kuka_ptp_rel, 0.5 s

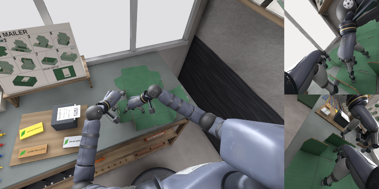R joints 43 5 -51 78 53 -70 -28, 520 95 13, 0 0 -100, 23 97 0, 71, tips 15 -12 122, 15 103 124, 6 43 74, -10 40 66, -21 39 60. L joints 16 30 -13 104 62 -52 -29, 572 161 84, 34 -32 -88, -64 61 -47, 49, tips 14 0 113, 15 -85 117, 6 -43 74, -10 -40 66, -22 -39 59. Torso joints 641. Base. Camera 93 216 810, 55 -21 -81, -27 -96 7

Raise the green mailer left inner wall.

R: PTP_REL {A1 1.20, A2 4.35, A3 2.59, A4 5.67, A5 2.72, A6 -4.05, A7 0.67}
R: GRIP(61.0)
R: SET_thumb({thumb_x 0.0, thumb_y -2.7, thumb_z 0.4})
L: PTP_REL {A1 -8.13, A2 7.64, A3 7.64, A4 4.68, A5 12.16, A6 2.51, A7 -12.19}
L: GRIP(45.6)
L: SET_thumb({thumb_x 0.0, thumb_y -5.3, thumb_z 2.5})
